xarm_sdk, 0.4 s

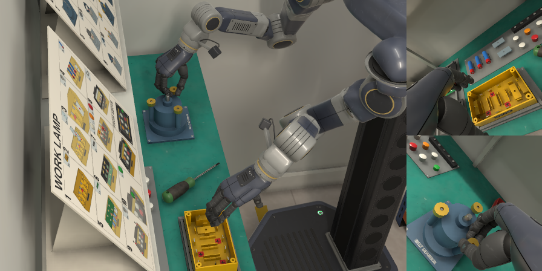R 452 -252 878, -1 0 -100, 98 22 -1, 3, tips 30 38 121, 23 56 123, 5 55 122, -10 40 61, -21 40 55. L 426 248 939, 0 0 -100, -100 0 0, 96, tips 15 12 123, 21 -106 124, 4 -106 125, -13 -107 122, -28 -104 102. Base. Camera 794 1167 2146, -21 -68 -70, -96 27 3
right.set_servo_cartesian([451.8, -252.3, 878.2, -179.4, -0.1, 102.6])
right.set_gripper_position(22)
right.move_thumb(29.9, 38.0, 120.9)
right.move_index(22.5, 56.2, 122.7)
right.move_middle(4.9, 54.9, 122.0)
right.move_ring(-10.2, 40.5, 60.6)
right.move_little(-20.8, 39.9, 54.5)
left.set_servo_cartesian([425.7, 248.0, 938.8, 180.0, -0.2, -90.0])
left.set_gripper_position(850)
left.move_thumb(15.1, 12.0, 123.1)
left.move_index(21.1, -105.7, 124.2)
left.move_middle(4.0, -106.2, 125.3)
left.move_ring(-12.5, -106.9, 121.6)
left.move_little(-28.1, -104.4, 102.2)
base.move(0.0, 0.0, 0.0)

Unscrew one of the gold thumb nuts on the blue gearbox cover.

right.set_servo_cartesian([451.6, -258.1, 879.9, -179.7, -0.1, 153.8])
right.set_gripper_position(14)
right.move_thumb(16.1, 37.9, 121.6)
right.move_index(22.8, 58.7, 124.0)
right.move_middle(5.9, 55.6, 123.5)
right.move_ring(-10.1, 41.7, 57.0)
right.move_little(-20.8, 39.8, 52.5)
left.set_servo_cartesian([425.7, 248.1, 938.8, 179.9, -0.1, -90.0])
base.move(-0.1, 0.1, 0.0)
